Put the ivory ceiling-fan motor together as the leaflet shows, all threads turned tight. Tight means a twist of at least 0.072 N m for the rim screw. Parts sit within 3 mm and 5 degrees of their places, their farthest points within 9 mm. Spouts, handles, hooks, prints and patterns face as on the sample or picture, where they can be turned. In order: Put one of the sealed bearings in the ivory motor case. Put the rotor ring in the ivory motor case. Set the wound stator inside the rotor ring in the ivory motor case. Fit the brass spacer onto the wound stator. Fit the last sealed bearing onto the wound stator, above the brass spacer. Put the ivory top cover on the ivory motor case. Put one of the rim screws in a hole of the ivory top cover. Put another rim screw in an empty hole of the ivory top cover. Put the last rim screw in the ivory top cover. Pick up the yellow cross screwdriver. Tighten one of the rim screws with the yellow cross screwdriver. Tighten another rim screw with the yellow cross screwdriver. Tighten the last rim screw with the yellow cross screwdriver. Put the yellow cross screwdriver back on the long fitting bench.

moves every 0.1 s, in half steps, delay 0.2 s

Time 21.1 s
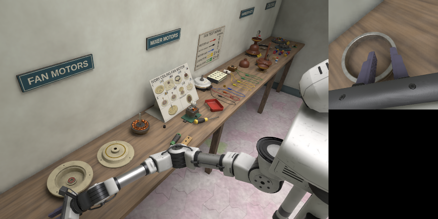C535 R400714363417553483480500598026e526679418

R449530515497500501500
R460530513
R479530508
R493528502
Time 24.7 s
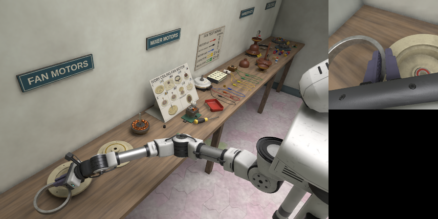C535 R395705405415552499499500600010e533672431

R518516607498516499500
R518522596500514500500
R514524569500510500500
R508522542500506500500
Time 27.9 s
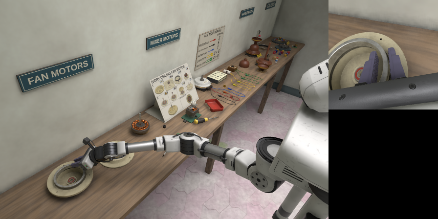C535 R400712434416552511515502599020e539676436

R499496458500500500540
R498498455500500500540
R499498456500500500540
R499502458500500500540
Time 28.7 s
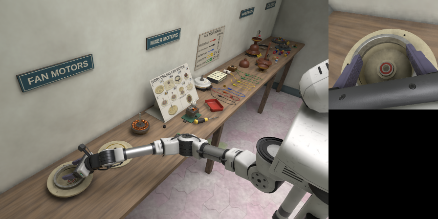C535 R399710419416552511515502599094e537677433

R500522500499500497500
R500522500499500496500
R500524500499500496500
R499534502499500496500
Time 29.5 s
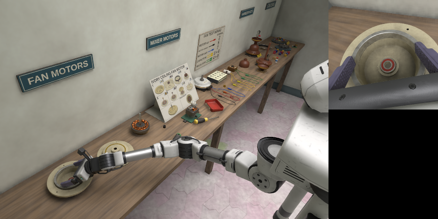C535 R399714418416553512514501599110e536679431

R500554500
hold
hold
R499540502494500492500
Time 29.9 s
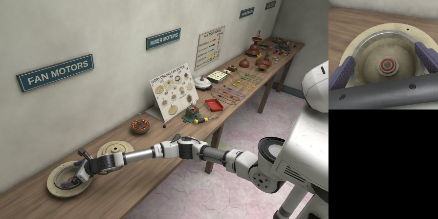C535 R399715418415552512514500599110e536680431

R500526500494500494500
R500512500495500496500
R499498502494500498500e500488506
R501480504
R509460511496502499474
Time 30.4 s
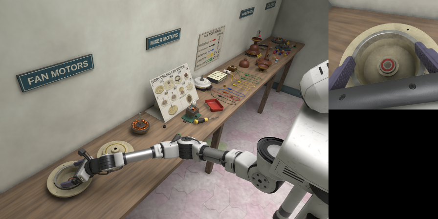C535 R399715418415552512514500599110e537680432

R530454537498510499500
R555460566499516497500
R569470587499520497500
R576474591501522498500e564500550
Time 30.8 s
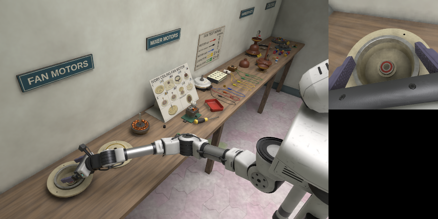C535 R403708423416552515519502598110e541677438

R578478592501524498500e565498546
R578478592501522498500
R577478594501522498500
R577480594501522498500
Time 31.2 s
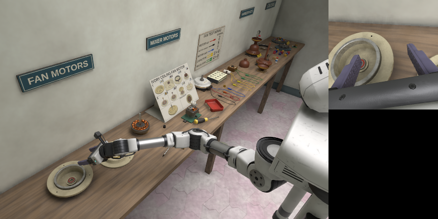C535 R419702441420554527533502594084e555677447

R577480594499524497500e562496530
R577480594499524497500e560494528
R577478594501522498500e559492525
R578480592501522498500e560496521
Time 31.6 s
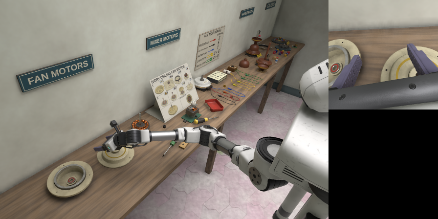C535 R434698460426555539548502588084e568677453

R580480593499522497500e557490520
R580480591499522497500
R580478593501524498500
R577480594501522498500
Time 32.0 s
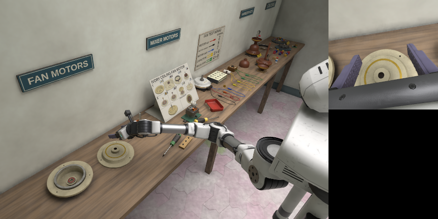C535 R451694478434556550561501580084e580675457

R575482595499522497500
R572484596499522497500e543484510
R566486595501520498500
R559490592501518498500
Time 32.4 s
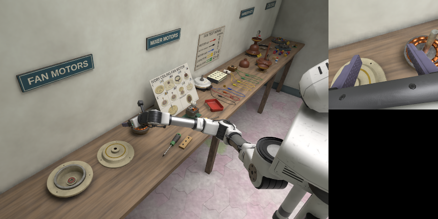C535 R466690497443557559572501569084e589674459

R541494574500514500500
R527498553500510500500
R513500525
hold
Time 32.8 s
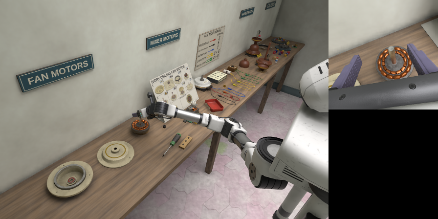C535 R477688514450557565579500561084e593672460

hold
R498500499
hold
R494508505500500500460
R486520510
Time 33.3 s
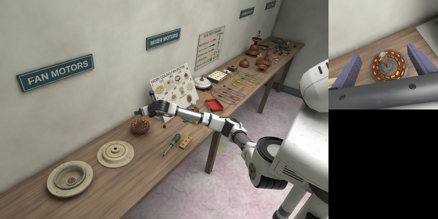C535 R478688516451557566580500560084e594672460

R481534513
R481538513
R486540512
R488542511
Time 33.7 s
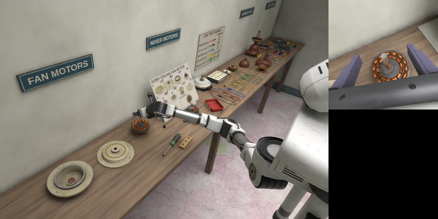C535 R475693518451557566580500560070e591674459

R491542510
R493536510
R496526507
hold
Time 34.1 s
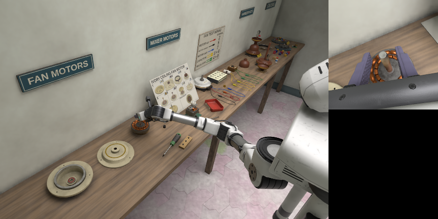C535 R473701520451557566580500560044e588677458

R500504500
hold
R500500500500500500460
R500500500500500500460
R500500500500500500460
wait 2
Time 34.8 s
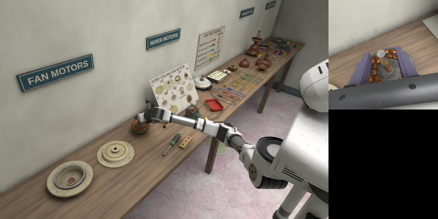C535 R473703521451557566580500560044e588678458

R500500500500500500469
hold
hold
hold
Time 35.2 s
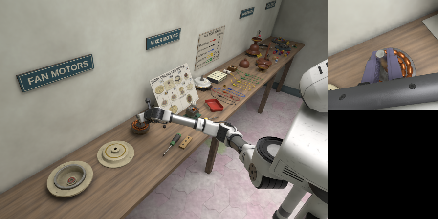C535 R473703521451557566580500560014e588678458

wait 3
R498486499
R498474499
R498460499
R502452501e503474509
R505458497
hold
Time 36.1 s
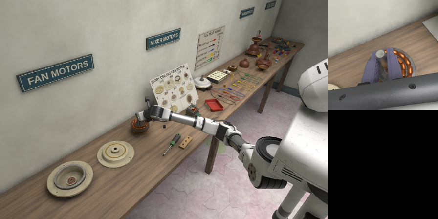C535 R472699521451558565580500560014e587675459

hold
R501490498
hold
hold
hold
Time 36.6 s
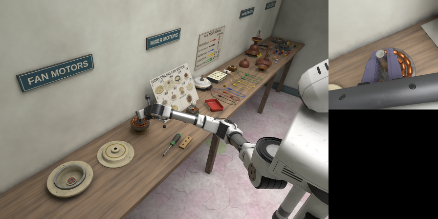C535 R472697521451558565580500560014e588674459

R503488499
hold
hold
hold
R496476486501498503500
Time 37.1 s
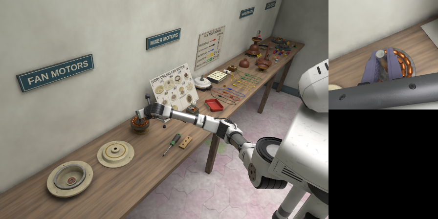C535 R472697521451558566580500560014e588674459

R484458472501496503500
R465442447503490503500
R450442427504488501500
R438452411503484503500
R434460405501484503500
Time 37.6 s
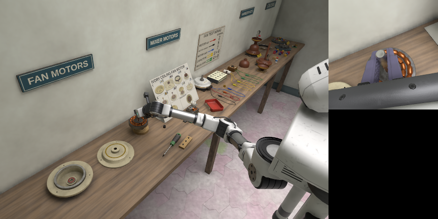C535 R468690514448557564577500563014e585671460

R430470402501482503500
R429476400502482501500
R430484398501482503500e449492488
R430486398501484503500e448490485
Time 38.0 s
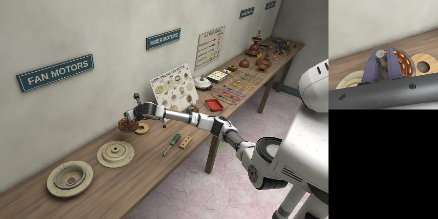C535 R453684496441556558570500572014e576669458

R431486400502484501500e445490482
R431484400502482501500e439486481
R431484400500482500500e440490477
R432484398499482502500e437488474
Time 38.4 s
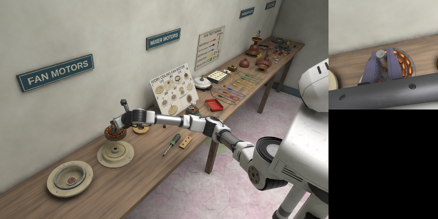C535 R439683476434556551561500579014e564667455

R432482398502482501500e436488469
R432482398502482501500e433482466
R432484398500484500500e436482463
R432490398500484500500e437484459
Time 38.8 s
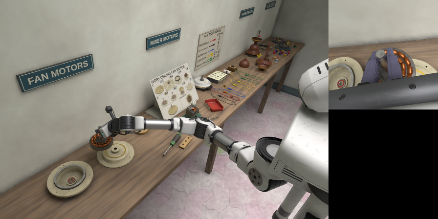C535 R424681456429556542551500586014e551665448

R434496399500484500500
R434502399500482500500
R438510405500484500500
R443516415500486500500
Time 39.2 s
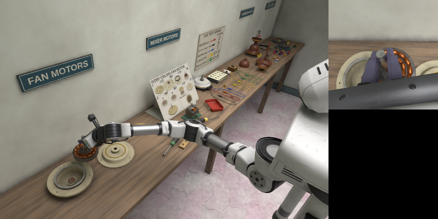C535 R409681436425557533540500591014e538663439

R461520437500490500500
R477520461500494500500
R494510486
hold
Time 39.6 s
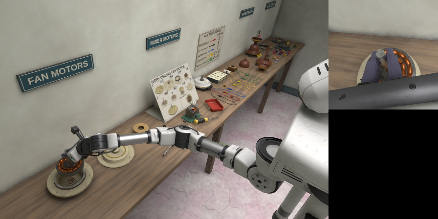C535 R398686420422557526532500595014e530664430

hold
hold
hold
R503508499
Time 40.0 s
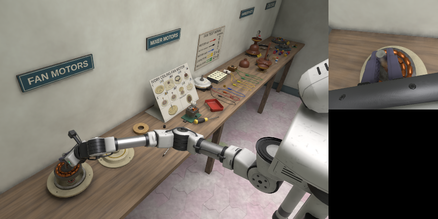C535 R397688419422558526532500595014e529664430

R503522499
R503534499
R500528500
R503522499499500502500
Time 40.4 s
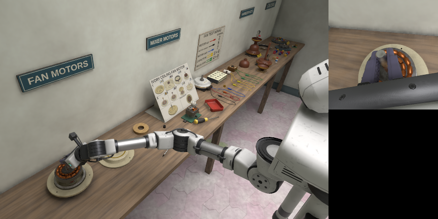C535 R397693419422557526532500595014e529667429

R503514499
R504510499
R504510499
R504508499
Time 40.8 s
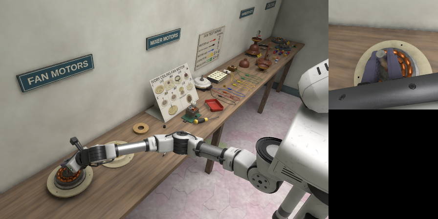C535 R397699419422557526532501595014e530669429

R503506499
R503506499
R503512499
R503518499501500498500
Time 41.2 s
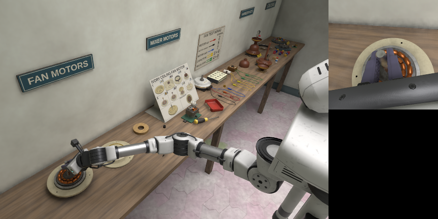C535 R397701419422557526532500595014e530671428

R503522499499500497500
R503526499499500496500
R503534499497500495500
R503542499498500493500
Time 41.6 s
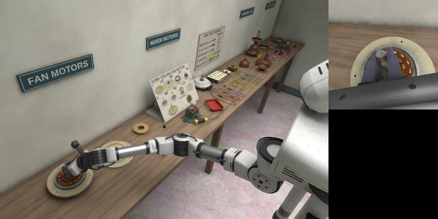C535 R397702419422557526532500595014e530672428

R503550499
hold
R503546499
hold
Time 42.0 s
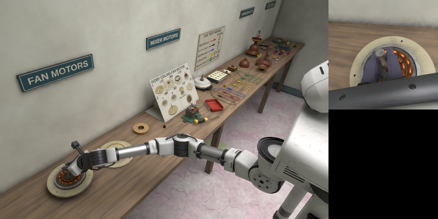C535 R397704419422557526531500595015e530673428

hold
R502520501499500496500
R500512500498500499516
R500508500
hold
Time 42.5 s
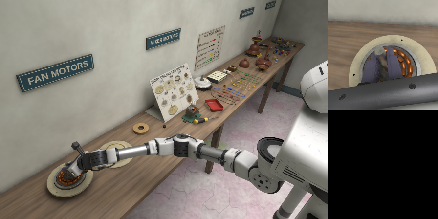C535 R397704419422557526531500595014e530673428

hold
R500502500500500500500
hold
R504500499
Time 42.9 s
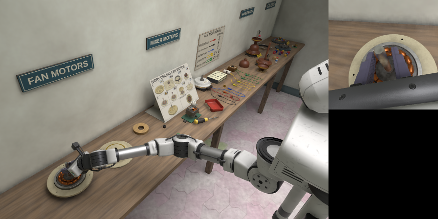C535 R397705419422557525531501595030e530673428

R518498495
R535490490e523500526
R552474483
R563458480
R569440480
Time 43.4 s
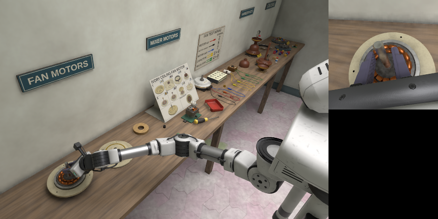C535 R402703418422557525531501595030e534673432

R571424483
R570414485
R570412485
R569412486
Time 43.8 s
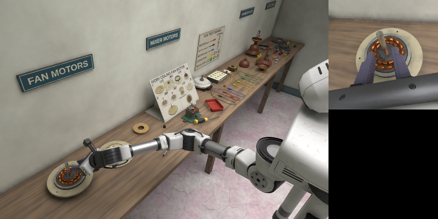C535 R416691414422556525531501595030e542670441

R570410485
R572410485e523454526
R572410485
R569410486
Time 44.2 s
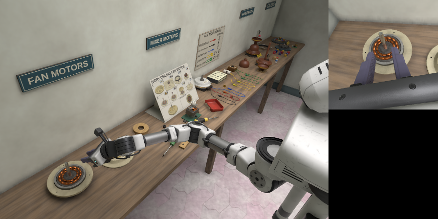C535 R430673411421556525531501595030e547663447

R570412485
R567414486
R561422486
R547438490
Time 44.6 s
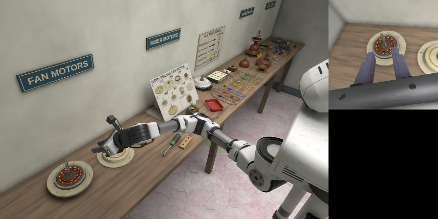C535 R444655408421556525531501595030e552655450

R532458493
R516478497
hold
hold
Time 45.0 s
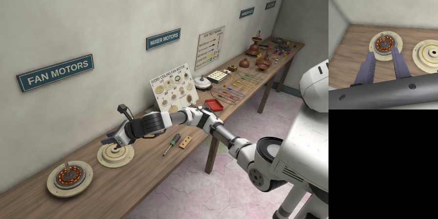C535 R453644406422557525531501595030e553649452

hold
hold
hold
R498504499
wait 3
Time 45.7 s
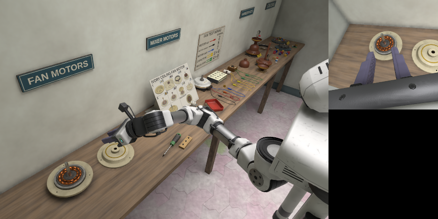C535 R453644406422557525531501595030e553650452

B501499499
B507496493
B517491484
B529484473
R498504506 B539478464
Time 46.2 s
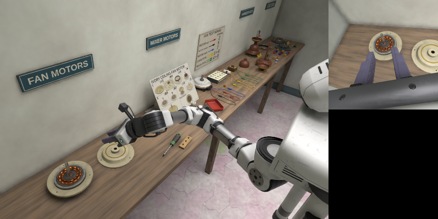C535 R453644409422557526532500595030e554650456

B547473456
B552469450
B557466445
B560464442
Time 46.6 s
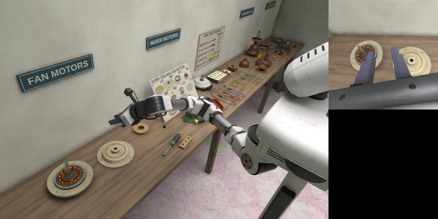C535 R455644446425557534542500591030e562650485

B561463441
B560464442
B557466445
B552469449
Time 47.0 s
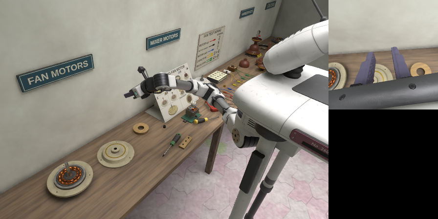C535 R466644502432557546556501583030e578650523

B546473456
B538478463
B529484473
B518489482
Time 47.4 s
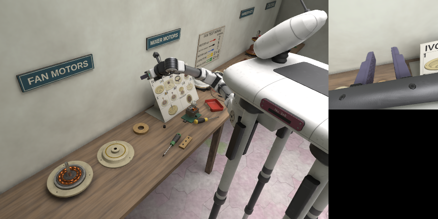C535 R483644548438557555567501574030e595650551

hold
hold
hold
hold
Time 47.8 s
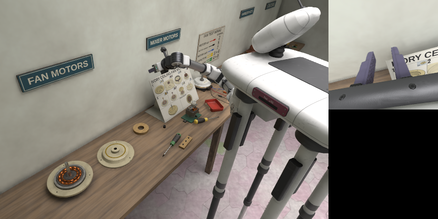C535 R490644562441557557570501571030e600650558

hold
hold
hold
hold
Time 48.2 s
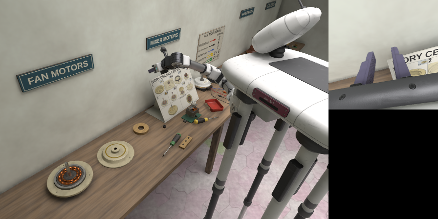C535 R489644561441557557570501571030e600650557

hold
R517506512500502500508
R536514524500506500500
R564524542500512500500
R582532553500514500500
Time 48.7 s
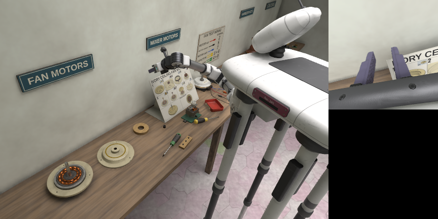C535 R491645562442557558571501571030e603651558

R594536561500516500500
R597538565498518499500
R597538565499518497500
R596538566501518498500
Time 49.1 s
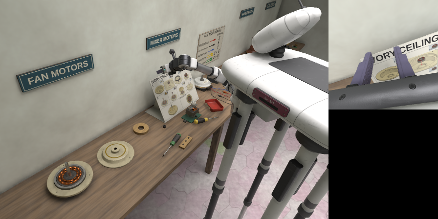C535 R508651573447557563577501563038e620658556

R596540566500518500500
R596540568500518500500
R594540568500518500500
R593540570500518500500
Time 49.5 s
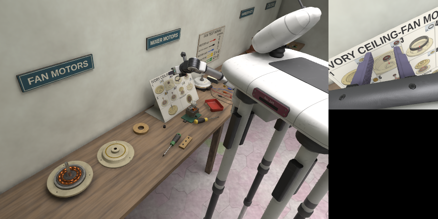C535 R527659586456557569585501553038e636666550

R593542570500518500500
R593542570500518500500
R593542570501518498500
R593540570500518500500
